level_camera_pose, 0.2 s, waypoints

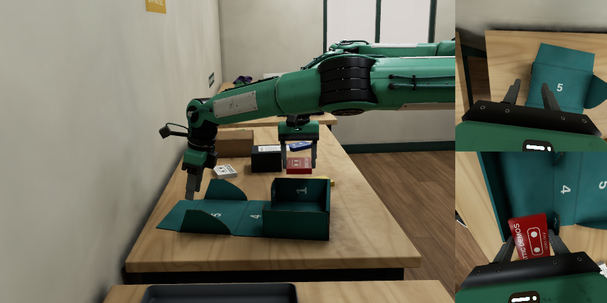R 183 384 1230, 1 100 0, -99 1 15, 70. L -109 394 1080, -22 97 9, 23 -4 97, 45. Base. Camera 1316, -1 26 96, 100 5 0
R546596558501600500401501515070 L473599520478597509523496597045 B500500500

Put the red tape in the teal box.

R542596545501600500402501519064
